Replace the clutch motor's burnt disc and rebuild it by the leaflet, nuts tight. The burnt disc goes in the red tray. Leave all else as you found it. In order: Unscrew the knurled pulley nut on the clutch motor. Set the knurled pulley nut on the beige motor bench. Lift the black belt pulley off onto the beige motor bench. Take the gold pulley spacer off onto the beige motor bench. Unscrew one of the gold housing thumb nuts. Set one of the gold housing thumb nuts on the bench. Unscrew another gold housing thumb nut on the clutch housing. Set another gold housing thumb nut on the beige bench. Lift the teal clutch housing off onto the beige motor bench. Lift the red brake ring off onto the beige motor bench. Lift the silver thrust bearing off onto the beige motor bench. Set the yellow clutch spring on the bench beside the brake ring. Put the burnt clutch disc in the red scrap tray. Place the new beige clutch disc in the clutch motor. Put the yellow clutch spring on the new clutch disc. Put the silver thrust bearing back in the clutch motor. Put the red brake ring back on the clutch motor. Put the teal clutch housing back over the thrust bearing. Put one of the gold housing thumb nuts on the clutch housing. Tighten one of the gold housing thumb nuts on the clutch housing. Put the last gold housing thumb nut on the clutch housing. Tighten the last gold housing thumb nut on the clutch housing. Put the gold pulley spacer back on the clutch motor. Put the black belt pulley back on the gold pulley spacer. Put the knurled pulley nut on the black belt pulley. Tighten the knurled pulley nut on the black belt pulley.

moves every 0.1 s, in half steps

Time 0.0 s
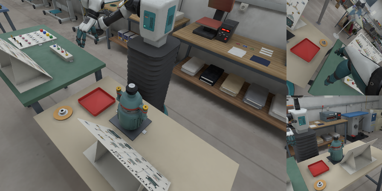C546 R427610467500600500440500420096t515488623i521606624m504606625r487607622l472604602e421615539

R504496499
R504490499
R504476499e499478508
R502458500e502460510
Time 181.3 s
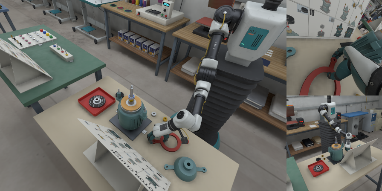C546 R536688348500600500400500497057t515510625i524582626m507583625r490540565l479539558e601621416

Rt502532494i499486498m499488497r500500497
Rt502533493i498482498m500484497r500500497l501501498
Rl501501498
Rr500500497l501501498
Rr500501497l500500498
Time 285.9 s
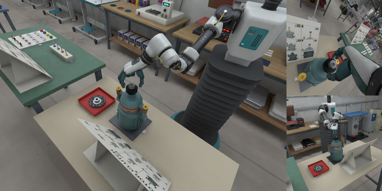C546 R496615380500600500400500491067t515505624i524587626m506587625r490541560l479539555e567612428

R504496503500412500500t500498500r500501505l500500502
R502496502500398500500l500500502
R504494503500394500500
R504494501498394500500r500500502l500500502
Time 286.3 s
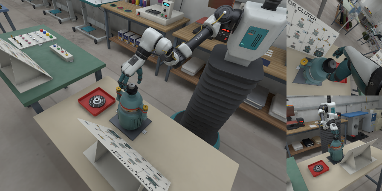C546 R496615381500600501426501433068t515505624i524588625m506588625r490541564l479539557e560613442

R503494496498414500500l500500502
R498496490498450500500r500499501
R495496481r500499501
R493496479l501500501
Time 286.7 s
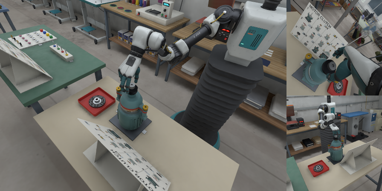C546 R495615378500600500449501414068t515505624i524588625m506588625r490540566l478539559e554609448

R495494483
hold
hold
hold
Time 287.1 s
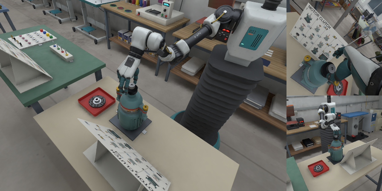C546 R494615376500600500449500414068t515505624i524588625m506588625r490540566l479539560e554608445

hold
R505496481
R506496462
R503496454
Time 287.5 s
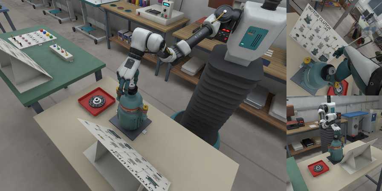C546 R494615374500600500449500414072t514502624i524588625m506588625r490540566l479539560e556607441

R497496457
R483498465t499507501
R471498477t497509501
R464498496t495509501
